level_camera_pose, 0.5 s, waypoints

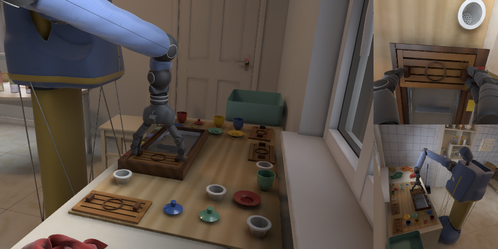R -82 405 955, 0 100 1, -97 0 26, 147, tips 0 -86 177, 15 84 178, -15 84 178. Base. Camera 475, 1 30 95, 100 -4 0
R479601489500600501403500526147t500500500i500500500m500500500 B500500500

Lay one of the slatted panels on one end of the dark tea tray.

R479601489501600502403500525152t500495500i500505500m500505500
